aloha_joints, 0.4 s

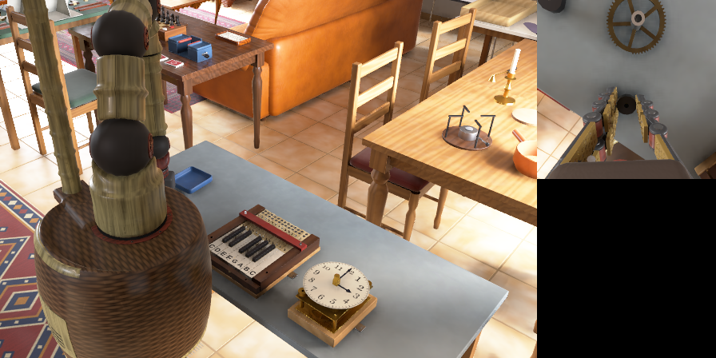R joints -53 30 47 103 -21 -1 24, 261 307 23, 0 0 -100, 76 -64 0, 25. Torso joints 342. Base. Camera -385 -969 1095, 54 64 -54, 77 -64 2
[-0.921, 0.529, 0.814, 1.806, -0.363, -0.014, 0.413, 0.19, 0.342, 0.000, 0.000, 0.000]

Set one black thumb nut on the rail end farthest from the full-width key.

[-0.842, 0.443, 0.674, 1.974, 0.056, 0.039, -0.143, 0.00, 0.346, 0.000, 0.000, 0.000]
